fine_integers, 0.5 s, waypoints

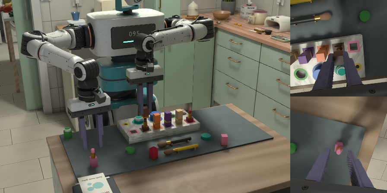R 567 -311 90, 0 0 -100, 6 -100 0, 41. L 444 -72 120, 0 0 -100, -1 -100 0, 21. Base. Camera 1631 -549 698, -86 35 -38, 38 93 -1
56741,-31051,9004,-31392,-959,-17,4100,44360,-7160,12024,31414,-148,10,2132,0,0,0

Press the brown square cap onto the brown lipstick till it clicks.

56833,-30956,5354,-31390,-1007,-23,4100,44436,-7189,8718,31409,-154,16,831,-6,0,1
